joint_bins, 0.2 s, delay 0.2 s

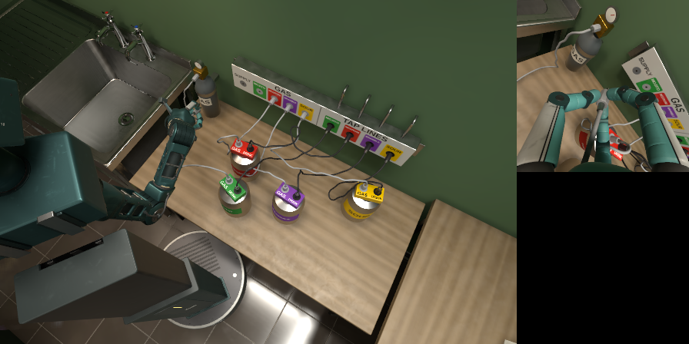R joints 59 6 122 47 -96 58, 412 -328 348, 60 -56 -57, -54 -81 24, 12, tips 0 -13 149, 13 8 149, -13 7 150. Torso joints 822. Base. Camera -305 -285 1293, 38 -15 -91, -41 -91 -2

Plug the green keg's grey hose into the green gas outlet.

131 138 110 119 135 109 73 128 128 127 128 128 127 128 128 126 128 128 128 128
